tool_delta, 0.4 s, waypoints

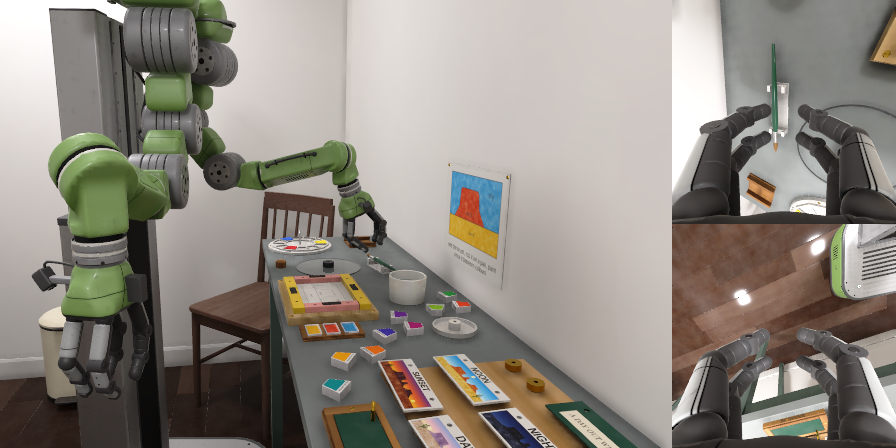R -276 317 583, 0 100 0, 16 0 99, 30, tips 18 -23 147, 18 22 146, -18 23 147, -18 -23 147. L 94 329 1348, 35 93 14, -86 38 -33, 29, tips 19 23 146, 18 -22 146, -18 -23 147, -18 23 147. Base. Camera 413, 0 20 98, 100 -1 0

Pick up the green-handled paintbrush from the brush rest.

R500500499500500500499i500500500m500500499r500500499 L480487507505499498501t500500500i500500500m500500499r500499499 B500500500
